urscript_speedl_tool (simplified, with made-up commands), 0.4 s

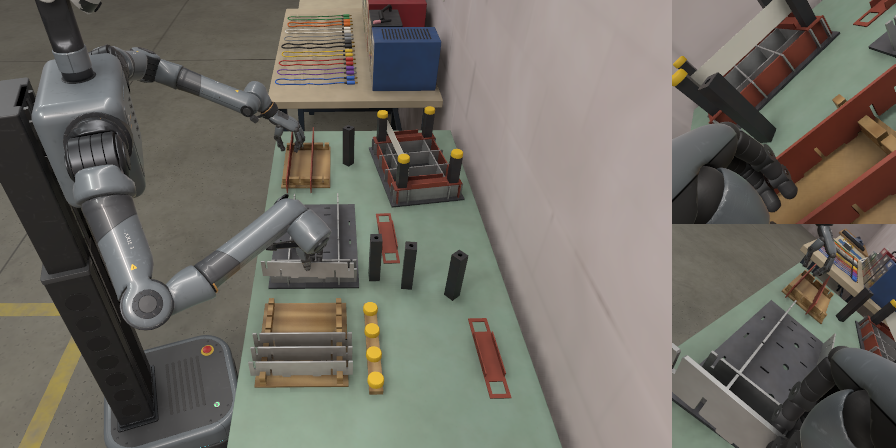R -78 909 926, 0 100 1, -2 -1 100, 0, tips 17 39 123, 24 54 125, 6 53 124, -13 52 121. L -170 960 1562, 0 100 0, -100 0 0, 30, tips 17 -24 124, 26 -70 125, 6 -70 125, -15 -70 121. Base. Camera 1044, 0 64 76, 100 1 0

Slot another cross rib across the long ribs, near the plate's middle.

right: speedl(in_tool([-0.020, 0.237, 0.000, -0.04, 0.01, -0.05]), a=5)
right: rq_move(255)
right: set_thumb([0.000, 0.000, 0.000])
right: set_index([0.000, 0.000, 0.000])
right: set_middle([0.000, 0.000, 0.000])
right: set_ring([0.000, 0.000, 0.000])
left: speedl(in_tool([0.000, 0.000, 0.000, 0.00, 0.00, 0.00]), a=5)
left: rq_move(176)
left: set_thumb([0.000, 0.000, 0.000])
left: set_index([0.000, 0.000, 0.000])
left: set_middle([0.000, 0.000, 0.000])
left: set_ring([0.000, 0.000, 0.000])
set_base([0.000, 0.000, 0.000])
